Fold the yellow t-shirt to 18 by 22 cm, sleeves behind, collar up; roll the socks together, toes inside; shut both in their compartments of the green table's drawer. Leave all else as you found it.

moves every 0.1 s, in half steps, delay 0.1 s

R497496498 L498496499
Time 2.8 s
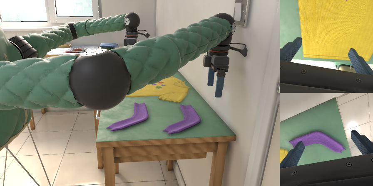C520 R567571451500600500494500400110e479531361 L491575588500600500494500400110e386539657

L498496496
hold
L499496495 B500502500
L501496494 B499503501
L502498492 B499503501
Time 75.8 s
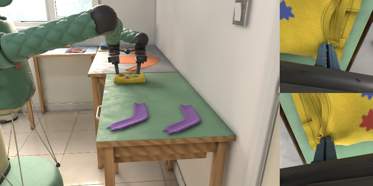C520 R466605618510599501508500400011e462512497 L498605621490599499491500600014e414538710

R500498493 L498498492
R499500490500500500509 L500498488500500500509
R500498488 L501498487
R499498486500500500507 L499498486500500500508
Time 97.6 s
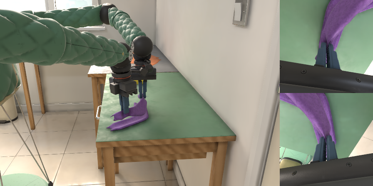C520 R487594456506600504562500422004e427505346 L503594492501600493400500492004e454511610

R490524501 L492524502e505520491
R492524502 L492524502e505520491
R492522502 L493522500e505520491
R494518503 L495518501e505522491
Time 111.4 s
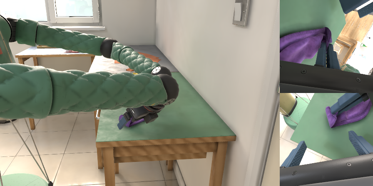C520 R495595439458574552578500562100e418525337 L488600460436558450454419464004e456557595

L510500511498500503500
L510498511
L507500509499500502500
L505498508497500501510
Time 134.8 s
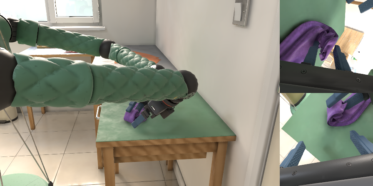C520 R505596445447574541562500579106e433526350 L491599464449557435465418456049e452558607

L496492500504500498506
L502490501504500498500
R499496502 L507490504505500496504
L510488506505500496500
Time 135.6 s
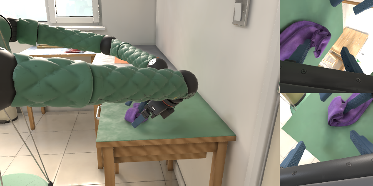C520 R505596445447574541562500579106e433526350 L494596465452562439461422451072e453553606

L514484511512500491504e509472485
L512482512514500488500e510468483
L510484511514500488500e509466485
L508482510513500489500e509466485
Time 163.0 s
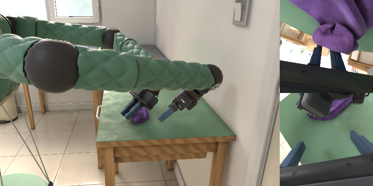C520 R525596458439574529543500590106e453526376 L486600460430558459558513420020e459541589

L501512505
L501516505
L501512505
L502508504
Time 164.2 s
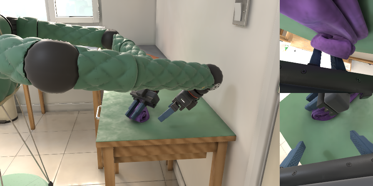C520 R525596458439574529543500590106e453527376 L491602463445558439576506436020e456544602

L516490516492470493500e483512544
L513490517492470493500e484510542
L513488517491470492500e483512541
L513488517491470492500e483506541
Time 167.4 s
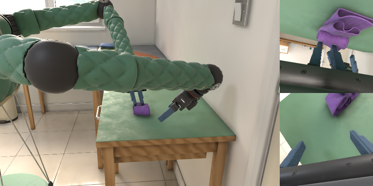C520 R525596458439574529543500590106e453527376 L500598484521555419597500526020e445503628

hold
L496498502
hold
hold
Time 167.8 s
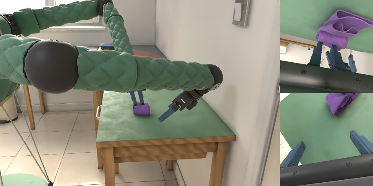C520 R525596458439574529543500590106e453527376 L501598484522556420596500527020e445500627

L495498504500498500500
L495498509
L496496514502498501500
L497496517502498501500
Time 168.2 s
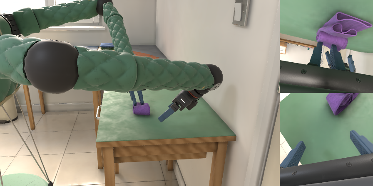C520 R525596458439574529543500590106e453527376 L500598486523556421596500528020e444498628

L497494517503496499500
L495496516
L496496514
L496498514500498500500
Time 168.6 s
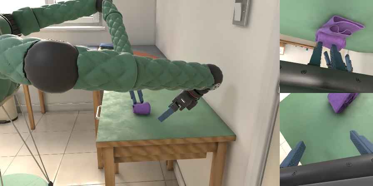C520 R525596458439574529543500590106e453527376 L500598489524557422595500530020e443495627

L497490512500500500500
L497482510500504500503
L498478508500506500500
L498476503500508500500
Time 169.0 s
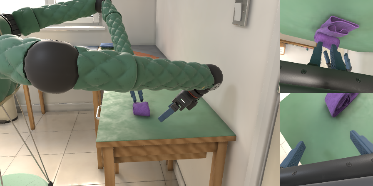C520 R525596458439574529543500590106e453527376 L500595491523557421596500528023e441497632

L499478495500510500500
L502484485500512500500
L505486473500512500500
L504488465502514501500
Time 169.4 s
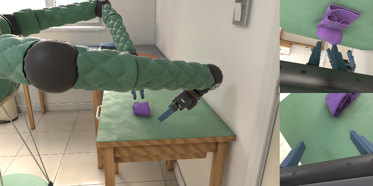C520 R525596458439574529543500590106e453527376 L501593489517558420598500521023e441502635

L502490462502514501500
L501492463501514498500
L502498466501514498500e523552469
L502504469502514501500e522554471
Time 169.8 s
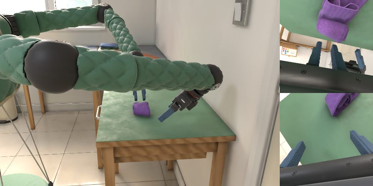C520 R525596458439574529543500590106e453527376 L502591481509559420599500511023e444510632

L502514469502514501500
L501518470501514498500
L501520475501512498500
L501514482500510500500
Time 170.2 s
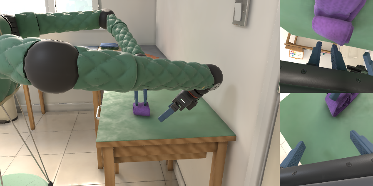C520 R525596458439574529543500590106e453527376 L503596474500560420600500500023e448520625

L500504488
hold
L497494501
hold
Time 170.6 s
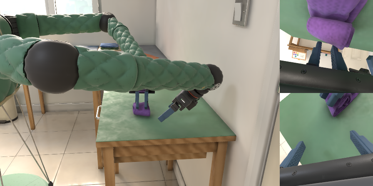C520 R525596458439574529543500590106e453527376 L503597473498560420600500498023e449522624

L499498502
L500508500
L499516497
L497520498500498500500
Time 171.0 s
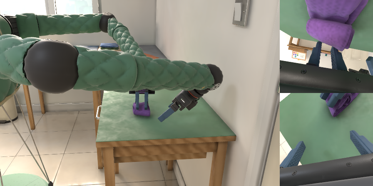C520 R525596458439574529543500590106e453527376 L503598472498560420600500498023e449523624

L497520501500496500500
L495516504500496500500
L496510507500496500500
L496500514500494500500
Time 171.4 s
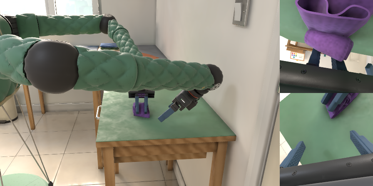C520 R525596458439574529543500590106e453527376 L503603473500560420600500500023e449525623

L497494521498494499500
L495488527498494499500
L496488530498496499500
L496486530498496499500
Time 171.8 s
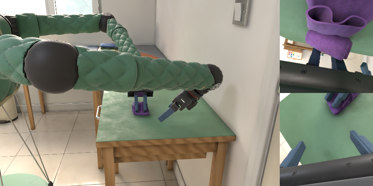C520 R525596458439574529543500590106e453527376 L502602477503559419600500504023e448523626

L496488530497496501500
Re512512519 L494488529497496501500e489512522
L494488529497496501500
L497486528498496499500
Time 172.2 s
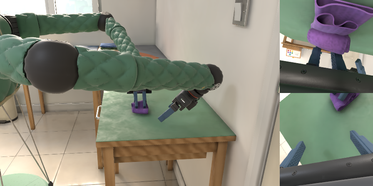C520 R525596458439574529543500590106e453527376 L502599484506558418600500508023e444521634

L494488529498496499500
L493488531
L494490529497498501500
L496490530497496501500
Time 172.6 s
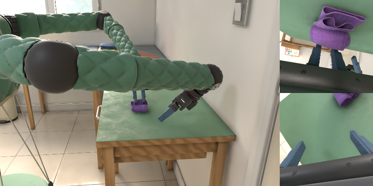C520 R525596458439574529543500590106e453527376 L501598489508556418600500510023e441521639

L496494530498496499500
L494494529498496499500
L494496529500496500500
L494496529500494500500
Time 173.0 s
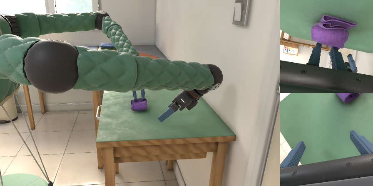C520 R525596458439574529543500590106e453527376 L501597495510556417599500513023e438521643

L495496527
L496496530500496500500
L495496527
L496496523500498500500
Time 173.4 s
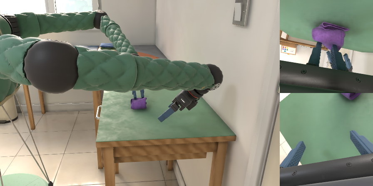C520 R525596458439574529543500590106e453527376 L500597501513556418599500516023e434520648

L496498519500498500500
L497498512
hold
hold
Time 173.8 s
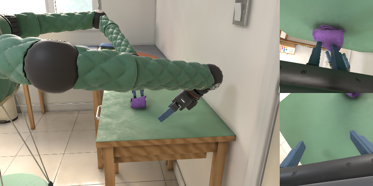C520 R525596458439574529543500590106e453527376 L500597504514556418599500517023e432520651

hold
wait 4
R497496517500498500500
R497496533500494500500
R495496551500492500500
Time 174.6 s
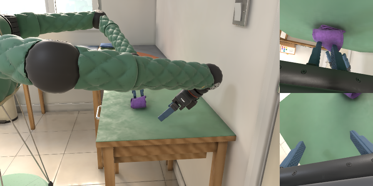C520 R525596460439574528542500591106e453527376 L500597504514556418599500517023e432520651

R495498560500492500500e529510557
R494498569500492500500e531506562 Le507508492
R494496573498490499500e534510571
R495494576498490499500e534510576
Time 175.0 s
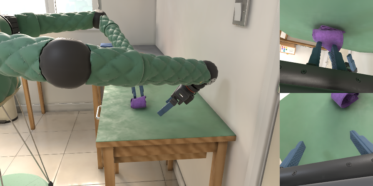C520 R525596472437574524536500593106e457528384 L500597504514556418599500517023e432520650

R494498573500490500500e531514574 Le504520498
R495498571501490498500e529512573
R494500561500492500500e526518569
R496492554500494500500e522512562
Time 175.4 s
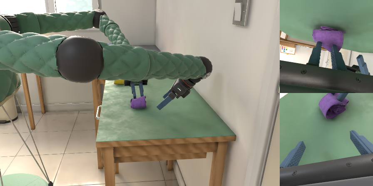C520 R524596487436574519529500596106e462528395 L500597504514556418599500517023e432519650

R495496539500494500500e518514555
R496498523e512512539
hold
hold
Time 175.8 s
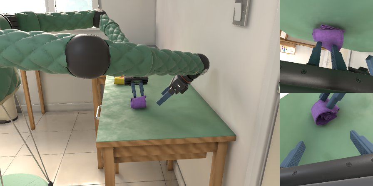C520 R524596494435574517526501597106e465528403 L500597504514556418599500517023e433519650

hold
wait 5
L498496503
L497496510
L496496511
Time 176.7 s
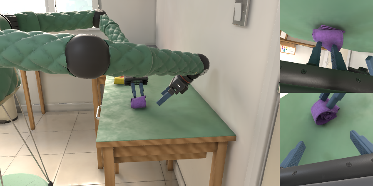C520 R524596494435574517526500597106e465528403 L500597505514556418599500517023e432519651

L497494510
L497488505
L496480502
L496474500498502499500
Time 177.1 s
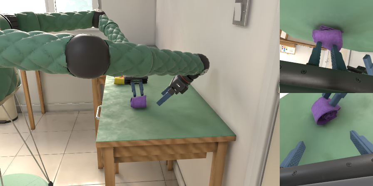C520 R524596494435574517526500597106e465528403 L500596506514555418599500517023e431519652

L498472496497504498500
L498474487
L500478477498504499500
L501482463497506501500
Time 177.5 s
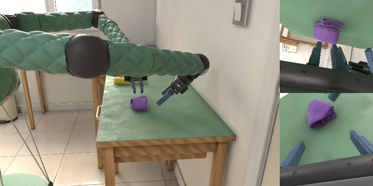C520 R524596494435574517526501597106e465528403 L500591505513554417599500515023e431518652

R498498496 L500488456497506501500
L501494454498504499500
L500502456498504499500
L499508462500504500500
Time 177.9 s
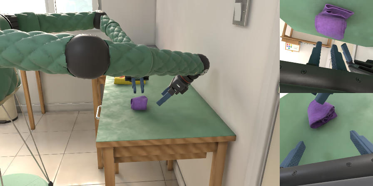C520 R524596494435574517526500597106e465528403 L500589498509553416599500511023e434520648

L499508469500504500500
L500502481
hold
hold
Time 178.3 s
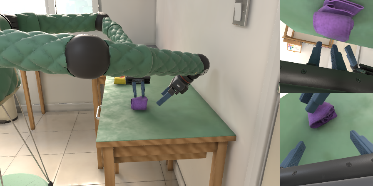C520 R524596494435574517526500597106e465528403 L501591491507553415600500509023e438523643

hold
hold
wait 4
L500508493497502498500
L501520487494504499500
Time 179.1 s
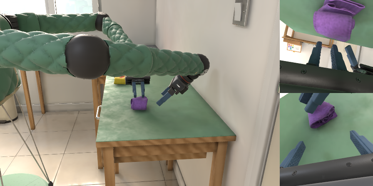C520 R524596494435574517526500597106e465528403 L501591491507552415600500509023e438525643

L501528487491506499500
L501526491491506499500
L499526495491504499500
L496520495494504499500
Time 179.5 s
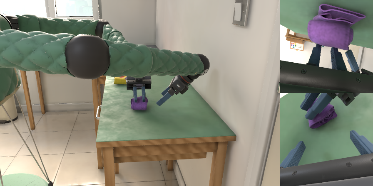C520 R524596494435574517526500597106e465528403 L501597489504547412600500505023e437538643

L496516500
L498506503
L497502512
L498496520500498500500
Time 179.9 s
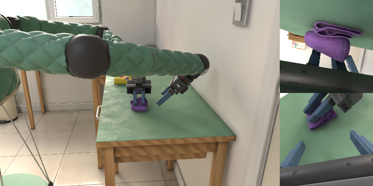C520 R524596494435574517526500597106e465528403 L501600489503546411600500503023e437542643

L496492523
L496492523500498500500
L497492521500498500500e491508511
L497492521500498500500e491508511
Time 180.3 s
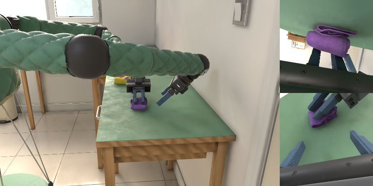C520 R524596494435574517526500597106e465528403 L501600493504545411600500504023e434542647

L497492521500498500500e491506511
L496492523500496500500
L496492523
L497492521500498500500
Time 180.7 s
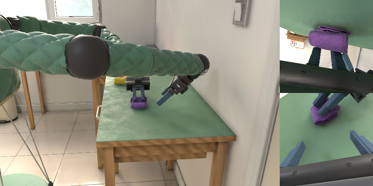C520 R524596494435574517526500597106e465528403 L500599498506545411600500507023e431540651

L497492521500498500500
L497492521
L497494521500498500500
L496496523
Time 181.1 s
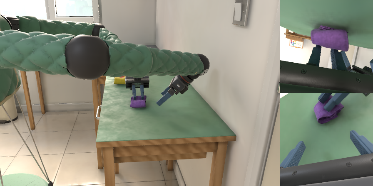C520 R524596494435574517526500597106e465528403 L500598503507545411600500508023e428540655

L496498523500498500500
L497498521500498500500
L497498521500498500500
L497496521
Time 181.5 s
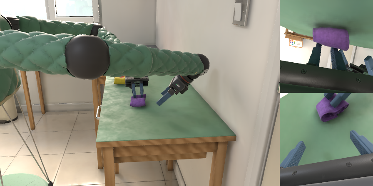C520 R524596494435574517526500597106e465528403 L500598507508545411600500509023e426540657

L497496521500498500500
L495498520
L494498522500498500500
L496496523
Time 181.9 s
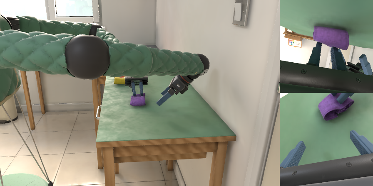C520 R524596494435574517526500597106e465528403 L499598513510545411599500511023e421541662

L497496521501498498500
L496496519e494500506
L498496511502498501500e500502500
L500496504e506506494
